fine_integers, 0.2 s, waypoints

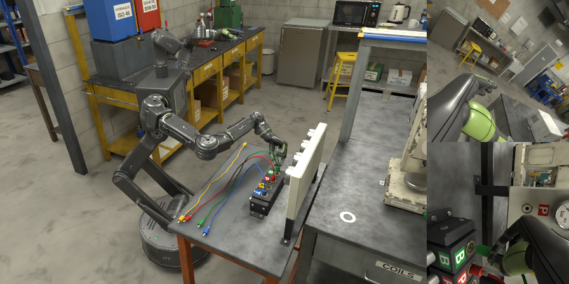R 612 -238 128, 7 -72 -68, 99 13 -4, 0, tips 15 37 125, 16 57 125, 7 45 66, -10 42 59, -21 41 54. L 353 388 525, 97 -14 -21, -14 -99 1, 96, tips 15 12 123, 21 -106 124, 4 -106 125, -13 -107 122, -28 -104 102. Base. Camera 570 -1361 947, -18 82 -54, 98 20 -3
61221,-23807,12770,15976,18586,-7293,0,1539,3717,12473,1588,5720,12545,656,4461,6596,-1006,4197,5893,-2134,4099,5355,35331,38789,52471,23683,-1573,19159,9600,1501,1197,12309,2111,-10564,12424,399,-10618,12530,-1256,-10691,12154,-2816,-10436,10223,0,0,0

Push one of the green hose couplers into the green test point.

61195,-23879,12162,15984,18589,-7278,0,1540,4221,12338,1623,5213,12400,649,4456,6562,-1024,4216,5813,-2140,4090,5339,35255,38744,52498,23680,-1584,19178,9600,1500,1195,12310,2112,-10563,12425,399,-10616,12531,-1257,-10692,12153,-2816,-10435,10223,45,74,8
